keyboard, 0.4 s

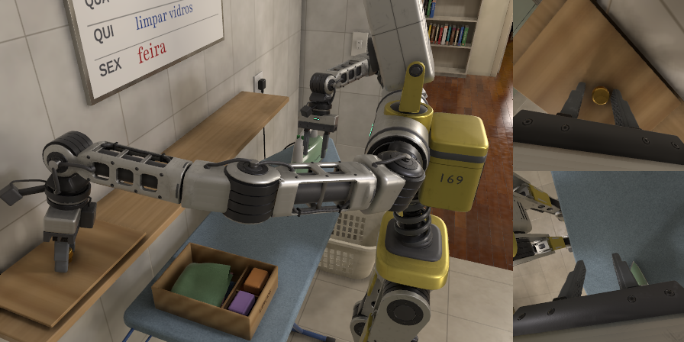R 166 603 1154, -10 96 -25, -92 0 38, 44. L -355 506 585, -26 97 -4, -14 0 99, 43. Base. Camera 1653, -1 50 87, 100 2 0

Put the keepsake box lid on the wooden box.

L> x43
